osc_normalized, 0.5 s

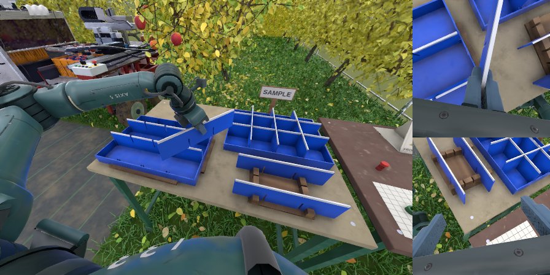R 337 -418 246, 50 58 -65, 87 -37 33, 110. L 486 142 174, 35 -26 -90, -61 -79 0, 4. Base. Camera 111 23 480, 73 20 -65, 27 -96 0

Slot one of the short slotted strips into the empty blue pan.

[0.000, 0.000, 0.000, 0.000, 0.000, 0.000, -1.00, 0.157, 0.710, 0.011, 0.000, 0.002, 0.559, 1.00, 0.000, 0.000, 0.000]
